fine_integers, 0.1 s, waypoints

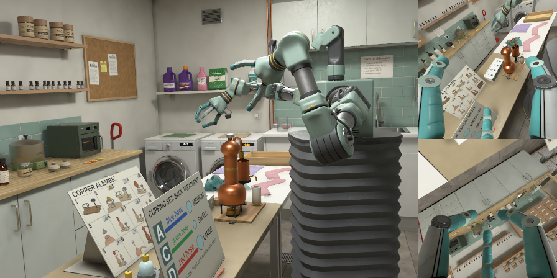R 556 -373 410, 77 -1 -64, 61 30 73, 44, tips 0 -30 146, 26 15 146, -26 15 146. L 373 261 570, 40 -82 -40, -86 -48 14, 142, tips 0 82 147, 71 -41 147, -71 -41 147. Base. Camera 515 1590 569, 0 -99 -13, -100 0 -4
55641,-37342,40981,13894,18972,6454,4383,0,-2982,14622,2589,1503,14637,-2591,1510,14641,37286,26147,56985,19444,-10267,11534,14210,0,8200,14657,7109,-4105,14652,-7109,-4104,14653,0,0,0

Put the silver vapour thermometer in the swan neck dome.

56240,-38247,40863,13568,19246,6297,4396,0,-2986,14621,2526,1463,14631,-2527,1473,14633,37266,26188,56984,19438,-10271,11547,14210,0,8202,14656,7110,-4106,14652,-7111,-4105,14652,15,37,0
